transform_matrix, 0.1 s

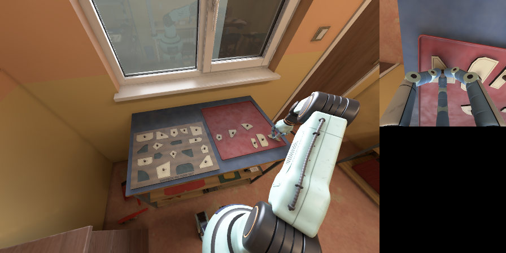R 392 -486 32, 0 0 -100, 34 94 0, 7, tips 0 -12 146, 10 6 146, -9 5 146. Base. Head -13 52. Camera 45 193 754, 61 -14 -78, -22 -98 0
matrix: -0.939 0.343 0.003 0.392 0.343 0.939 -0.004 -0.486 -0.004 -0.003 -1.000 0.032; gripper: 0.007; thumb: 0.000 -0.012 0.146; index: 0.010 0.006 0.146; middle: -0.009 0.005 0.146
base: 0.000 0.000 0.000
head: -0.222 0.900

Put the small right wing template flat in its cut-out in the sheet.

matrix: -0.930 0.367 0.011 0.393 0.367 0.930 -0.006 -0.473 -0.012 -0.002 -1.000 0.049; gripper: 0.000; thumb: 0.000 -0.004 0.142; index: 0.000 0.001 0.141; middle: 0.001 -0.001 0.140
head: -0.222 0.898
